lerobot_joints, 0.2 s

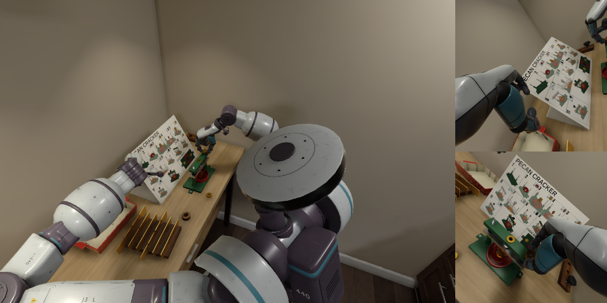R joints 75 62 -40 107 77 -70 -2, 719 -318 161, 0 0 -100, 80 60 0, 10, tips 22 37 153, 23 80 155, 9 55 88. L joints 119 52 -92 123 43 -56 59, 731 80 233, 33 -7 -94, -84 43 -32, 23, tips 24 -28 133, 25 -89 136, 9 -54 93. Torso joints 454. Base. Camera -61 406 1011, 51 -59 -63, -73 -68 6
{"right_j1.pos": 75.3, "right_j2.pos": 61.8, "right_j3.pos": -39.8, "right_j4.pos": 107.5, "right_j5.pos": 77.3, "right_j6.pos": -70.3, "right_j7.pos": -1.8, "right_grip.pos": 9, "right_thumb_x.pos": 21.7, "right_thumb_y.pos": 37.3, "right_thumb_z.pos": 153.4, "right_index_x.pos": 23.4, "right_index_y.pos": 80.4, "right_index_z.pos": 154.5, "right_middle_x.pos": 8.8, "right_middle_y.pos": 55.4, "right_middle_z.pos": 87.7, "left_j1.pos": 119.0, "left_j2.pos": 52.3, "left_j3.pos": -92.4, "left_j4.pos": 122.9, "left_j5.pos": 43.1, "left_j6.pos": -56.1, "left_j7.pos": 58.7, "left_grip.pos": 19, "left_thumb_x.pos": 24.1, "left_thumb_y.pos": -27.9, "left_thumb_z.pos": 132.9, "left_index_x.pos": 24.8, "left_index_y.pos": -88.7, "left_index_z.pos": 135.5, "left_middle_x.pos": 8.6, "left_middle_y.pos": -54.3, "left_middle_z.pos": 92.6, "t1.pos": 454.0, "forward.pos": 0.0, "left.pos": 0.0, "turn_left.pos": 0.0}

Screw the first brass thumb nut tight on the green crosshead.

{"right_j1.pos": 75.4, "right_j2.pos": 61.8, "right_j3.pos": -39.8, "right_j4.pos": 107.6, "right_j5.pos": 77.2, "right_j6.pos": -70.4, "right_j7.pos": -1.7, "right_grip.pos": 13, "right_thumb_x.pos": 20.3, "right_thumb_y.pos": 33.2, "right_thumb_z.pos": 153.4, "right_index_x.pos": 24.0, "right_index_y.pos": 85.6, "right_index_z.pos": 154.6, "right_middle_x.pos": 8.7, "right_middle_y.pos": 55.3, "right_middle_z.pos": 87.7, "left_j1.pos": 119.0, "left_j2.pos": 52.3, "left_j3.pos": -92.4, "left_j4.pos": 123.0, "left_j5.pos": 43.1, "left_j6.pos": -56.1, "left_j7.pos": 58.7, "left_grip.pos": 19, "left_thumb_x.pos": 24.2, "left_thumb_y.pos": -28.0, "left_thumb_z.pos": 132.9, "left_index_x.pos": 24.7, "left_index_y.pos": -89.4, "left_index_z.pos": 135.4, "left_middle_x.pos": 8.6, "left_middle_y.pos": -54.5, "left_middle_z.pos": 92.2, "t1.pos": 454.0, "forward.pos": -0.1, "left.pos": -0.1, "turn_left.pos": 0.0}
